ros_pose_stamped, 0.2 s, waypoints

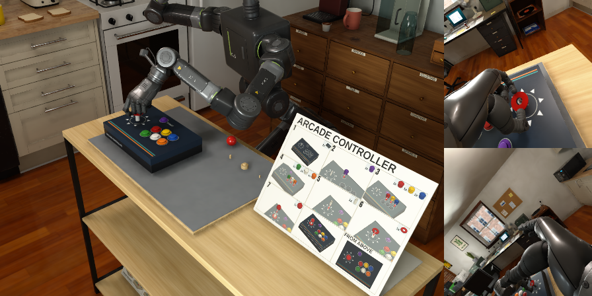R 396 -115 468, 34 94 -3, 93 -33 16, 96, tips 15 -12 123, 21 106 124, 4 106 125, -13 107 122, -28 104 102. L 601 186 97, 7 -21 -98, -94 -34 0, 21, tips 17 -21 107, 17 -70 108, 6 -45 63, -10 -43 56, -22 -42 51. Camera 1039 1645 909, -39 -75 -54, -89 46 0
right_pose: {position: {x: 0.3959, y: -0.1149, z: 0.4680}, orientation: {x: -0.553, y: -0.458, z: -0.599, w: 0.355}}
right_gripper: {position: 0.0960}
right_thumb: {thumb_x: 0.0149, thumb_y: -0.0120, thumb_z: 0.1231}
right_index: {index_x: 0.0211, index_y: 0.1056, index_z: 0.1242}
right_middle: {middle_x: 0.0040, middle_y: 0.1063, middle_z: 0.1253}
right_ring: {ring_x: -0.0125, ring_y: 0.1067, ring_z: 0.1216}
right_little: {little_x: -0.0281, little_y: 0.1044, little_z: 0.1022}
left_pose: {position: {x: 0.6009, y: 0.1856, z: 0.0965}, orientation: {x: 0.812, y: -0.573, z: 0.091, w: 0.064}}
left_gripper: {position: 0.0209}
left_thumb: {thumb_x: 0.0165, thumb_y: -0.0214, thumb_z: 0.1072}
left_index: {index_x: 0.0168, index_y: -0.0699, index_z: 0.1082}
left_middle: {middle_x: 0.0063, middle_y: -0.0448, middle_z: 0.0629}
left_ring: {ring_x: -0.0104, ring_y: -0.0431, ring_z: 0.0558}
left_little: {little_x: -0.0219, little_y: -0.0415, little_z: 0.0511}

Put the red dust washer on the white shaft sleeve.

right_pose: {position: {x: 0.3957, y: -0.1145, z: 0.4681}, orientation: {x: -0.553, y: -0.459, z: -0.599, w: 0.354}}
left_pose: {position: {x: 0.6010, y: 0.1858, z: 0.0935}, orientation: {x: 0.810, y: -0.572, z: 0.106, w: 0.074}}
left_gripper: {position: 0.0059}
left_thumb: {thumb_x: 0.0166, thumb_y: -0.0273, thumb_z: 0.1052}
left_index: {index_x: 0.0179, index_y: -0.0620, index_z: 0.1054}
left_middle: {middle_x: 0.0063, middle_y: -0.0448, middle_z: 0.0628}
left_ring: {ring_x: -0.0101, ring_y: -0.0426, ring_z: 0.0560}
left_little: {little_x: -0.0215, little_y: -0.0415, little_z: 0.0512}
